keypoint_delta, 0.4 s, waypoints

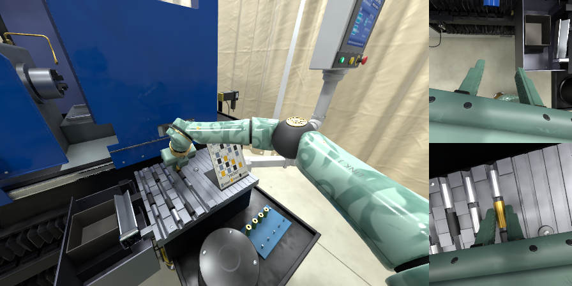R -151 361 463, -27 88 38, 82 1 57, 17. L -413 166 19, -20 87 46, 92 0 39, 50. Base. Head -23 29. Camera 544, 0 48 88, 100 0 0

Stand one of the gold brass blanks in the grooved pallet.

R501505500490500493508500506 L500499501501502498501502497 B500500500
